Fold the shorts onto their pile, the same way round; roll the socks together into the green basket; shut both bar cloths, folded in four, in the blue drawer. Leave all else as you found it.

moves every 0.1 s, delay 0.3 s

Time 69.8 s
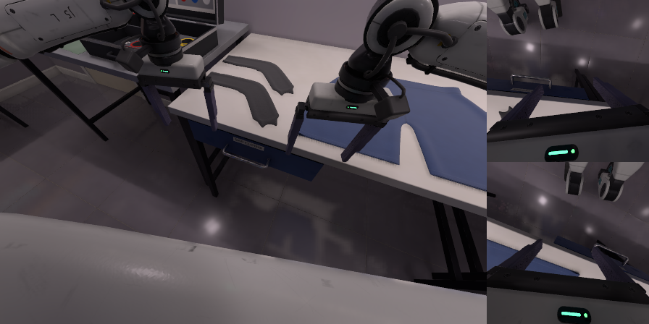C555 R545583314500600500401500515128e609525276 L461580338500600500401500515128e396523302 E509555

hold
E490495
E465484
E432469
E401454
E382445
E379444
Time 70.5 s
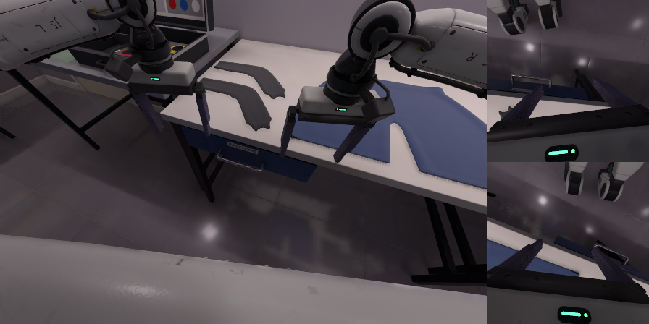C552 R535584319500600500400500503128e603526289 L449581331500600500400500503128e389524287 E502552

E395451
E426466
hold
hold
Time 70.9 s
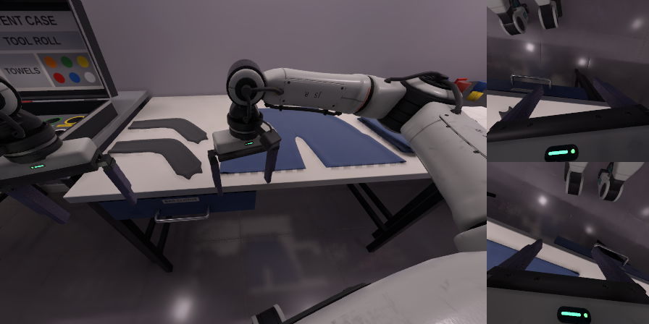C539 R489589322500600500411500455128e563530329 L407586292500600500411500454128e376528225 E473539

hold
hold
hold
hold
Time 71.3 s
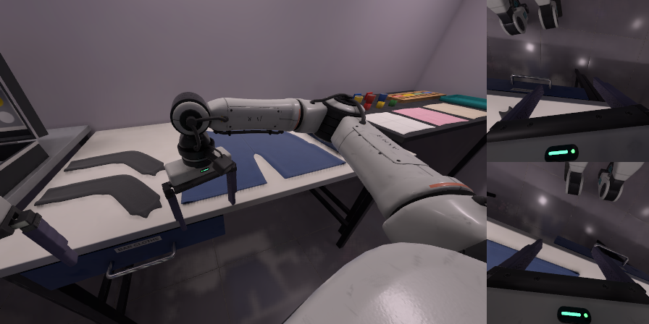C535 R476590319500600500418500443128e548531336 L399587278500600500418500443128e377530207 E465535

hold
R500499500 L500499500
R500495500e500495500 L500495500e500495500
R500488500e500488500 L500488500e500488500
R500483500e500482500 L500483500e500482500
R500479500e500479500 L500479500e500479500
R500475500e500477500 L500474500e500477500
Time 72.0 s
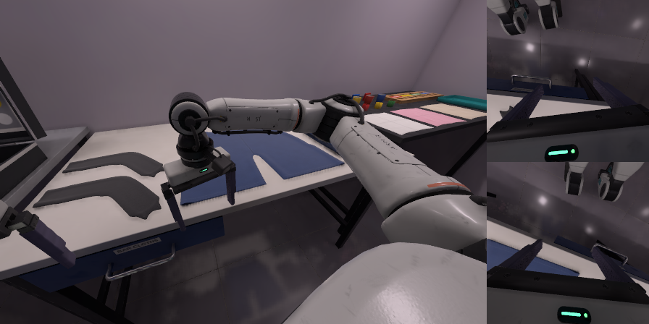C535 R476590319500600500418500443128e548532336 L399587278500600500418500442128e378530207 E465535

R500473500e500476500 L500473500e500477501
R500475500e500477500 L500475500e500477500
R500478500e500478500 L500479500e500478500
R500480500e500479500 L500480500e500478500
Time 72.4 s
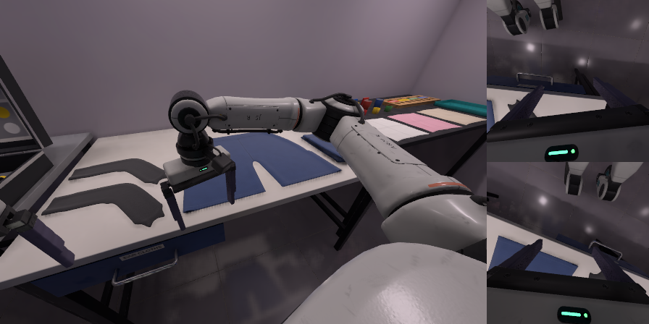C535 R476589319500600500418500443128e548532336 L399586278500600500418500443128e377531207 E465535

R500480500e500479500 L500479500e500479500
R500479500e500479500 L500479500e500479500
R500479500e500479500 L500479500e500479500
R500478500e500479500 L500478500e500479500
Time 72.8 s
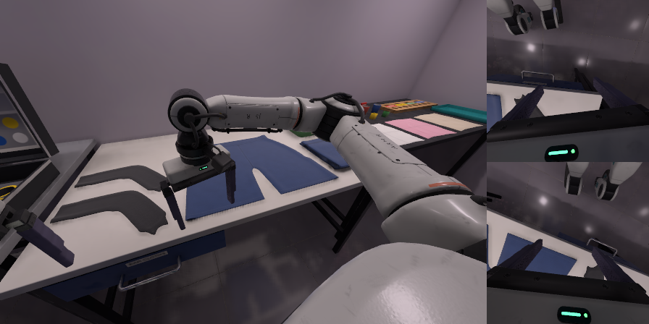C535 R476588319500600500418500443128e548532336 L399586278500600500418500443128e378531207 E465535

R500479500e500479500 L500479500e500479500
R500480500e500479500 L500480500e500479500
R500481500e500480500 L500480500e500479500
R500480500e500480500 L500479500e500480500
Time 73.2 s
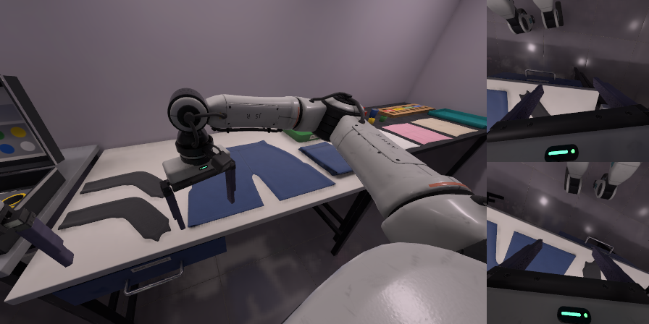C535 R476588319500600500418500443128e548532336 L399585278500600500418500442128e378530207 E465535

R500480500e500480500 L500481500e500480500
R500483500e500481500 L500484500e500481500
R500488500e501484500 L500487500e499484499
R500493500 L500493500e500490501
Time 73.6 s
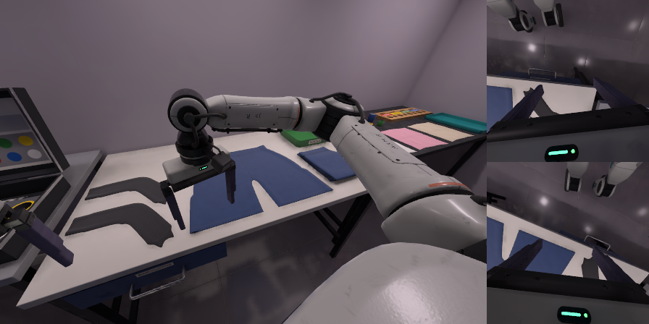C535 R476588319500600500418500443128e548532336 L399585278500600500418500443128e378530207 E465535

hold
R500500500
hold
hold
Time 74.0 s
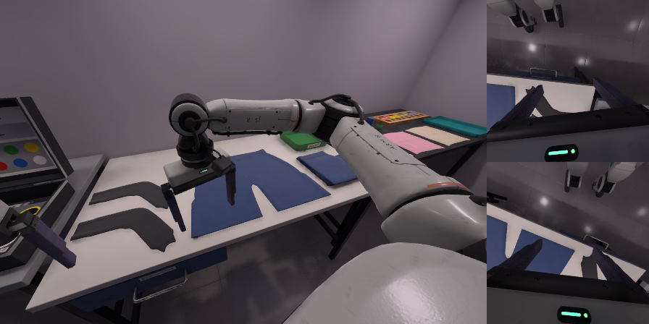C535 R476590319500600500418500443128e548532336 L399587278500600500418500442128e377530207 E465535

hold
E492498
E468492
E436484
E405476
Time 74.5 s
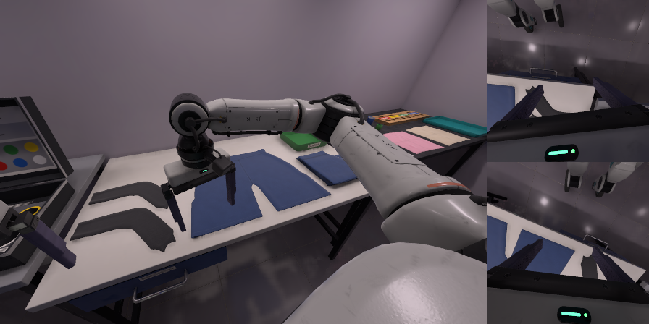C535 R475590319500600500419500442128e548531337 L399587277500600500419500442128e378530206 E465535

E387472
E387472
E405476
E438484
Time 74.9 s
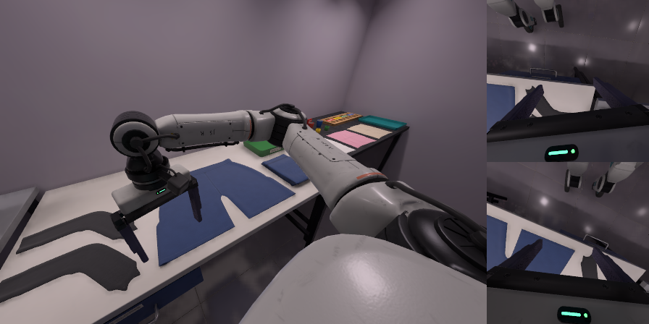C531 R451592308500600500438500422128e516533345 L389589247500600500438500422128e389531173 E449531

hold
hold
hold
hold
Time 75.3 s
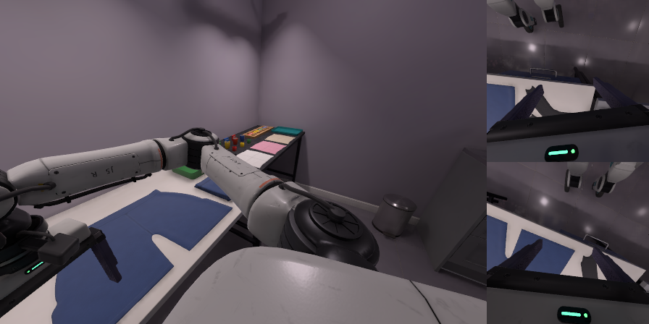C525 R424594283500600500473500404128e469535342 L390591203500600500473500404128e419534134 E426525

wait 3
E508500
E525500
E549500
E574500
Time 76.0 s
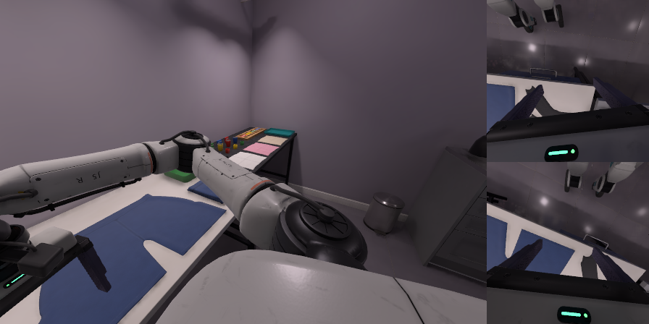C525 R423594282500600500474500403128e468535342 L391591201500600500474500403128e420534133 E425525

E599500
E622500
E642500
E657500
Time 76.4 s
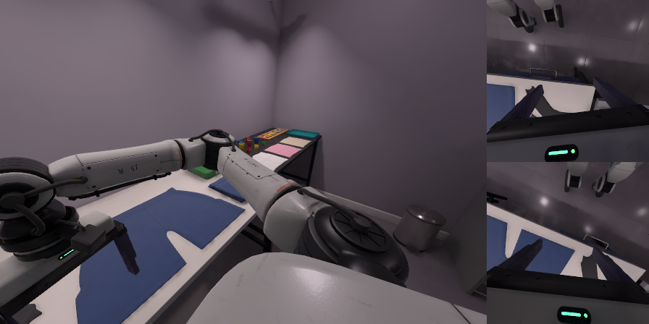C525 R437594298500600500453500412128e494535346 L388591226500600500453500412128e401534153 E438525

E668500
E674500
E675500
E671500
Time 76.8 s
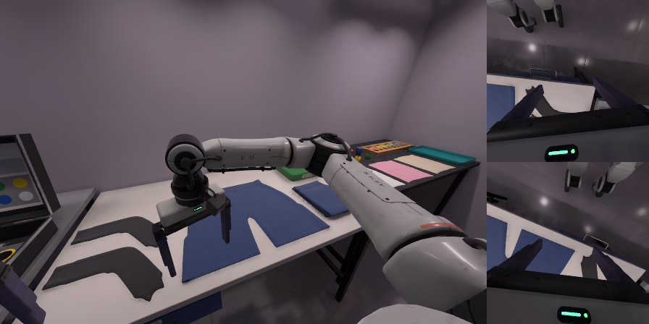C525 R481594319500600500415500448128e555535332 L402591283500600500415500448128e376534213 E468525

E663500
E650500
E633500
E612500
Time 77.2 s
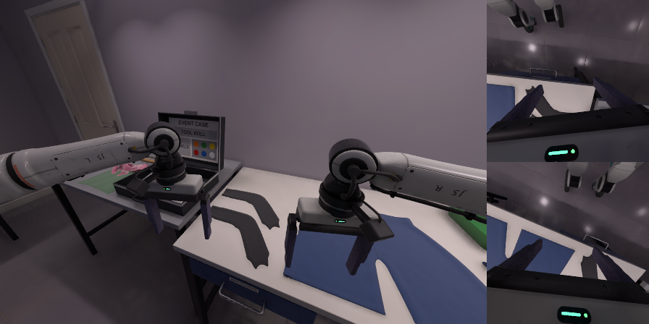C525 R557594301500600500405500530128e615535254 L478591337500600500405500530128e408534311 E518525

E588500
E561500
E535500
hold
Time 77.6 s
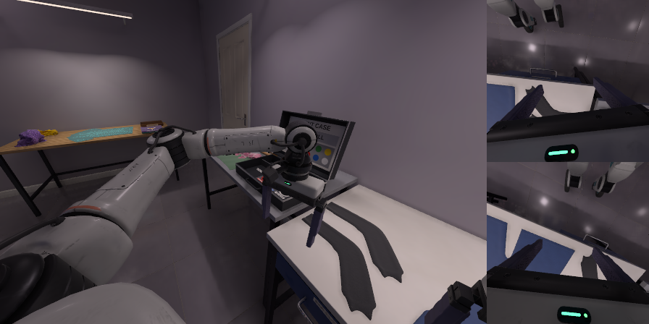C525 R588594258500600500436500577128e610535187 L540591331500600500436500577128e468534347 E551525

hold
hold
hold
hold
